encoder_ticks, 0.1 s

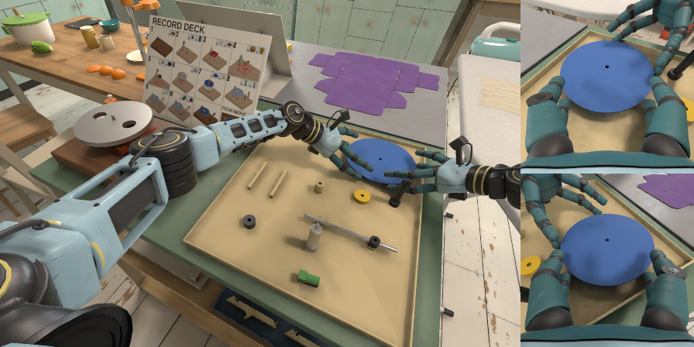R joints 75 27 -86 48 -40 44 -163, 696 -88 38, 39 77 -50, 89 -45 -1, 112, tips 19 -65 132, 19 65 131, -19 65 132, -19 -65 131. L joints 72 22 -79 47 -52 42 -157, 696 40 38, 39 -77 -50, -89 -45 0, 112, tips 19 65 131, 19 -65 131, -19 -65 131, -19 65 131. Torso joints 650. Base. Camera 127 36 492, 62 31 -72, 45 -89 0
2897,2358,1075,2589,1587,2545,188,112,19,-65,132,19,65,131,-19,65,132,-19,-65,131,2867,2296,1149,2587,1461,2521,264,112,19,65,131,19,-65,131,-19,-65,131,-19,65,131,650,0,0,2048

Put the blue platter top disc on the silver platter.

2897,2353,1075,2584,1587,2543,187,112,19,-65,132,19,65,131,-19,65,132,-19,-65,131,2867,2288,1149,2576,1461,2522,261,112,19,65,131,19,-65,131,-19,-65,131,-19,65,131,650,0,0,2048
